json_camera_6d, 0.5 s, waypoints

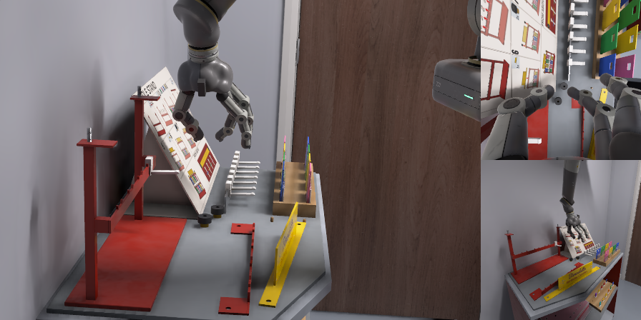R -67 -61 1587, 4 83 55, 100 1 -8, 24, tips 0 -25 176, 30 80 178, 0 22 178, -30 80 178. Base. Camera 564, 4 -96 -27
{"arm": {"position": [-0.067, -0.061, 1.587], "rotation": [0.077, -0.555, 0.828, 0.996, 0.012, -0.085], "gripper": 0.024, "thumb": [0.000, -0.025, 0.176], "index": [0.030, 0.080, 0.178], "middle": [0.000, 0.022, 0.178], "ring": [-0.030, 0.080, 0.178]}, "base": [0.000, 0.000, 0.000]}

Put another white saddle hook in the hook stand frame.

{"arm": {"position": [-0.031, -0.093, 1.769], "rotation": [0.078, -0.442, 0.894, 0.997, 0.051, -0.062], "gripper": 0.024, "thumb": [0.000, -0.024, 0.175], "index": [0.030, 0.081, 0.178], "middle": [0.000, 0.023, 0.178], "ring": [-0.030, 0.081, 0.178]}, "base": [0.000, 0.000, 0.000]}
